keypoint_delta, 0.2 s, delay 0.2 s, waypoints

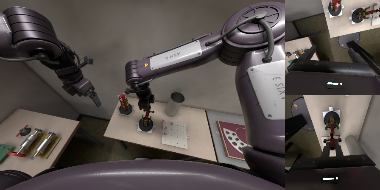R 37 489 287, 22 97 -4, 20 0 98, 17. L -246 352 258, 0 100 0, 87 0 -48, 110. Base. Camera 756, 0 78 62, 100 0 0

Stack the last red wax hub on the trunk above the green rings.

R493501491500499503498499494 L501500501 B499500500
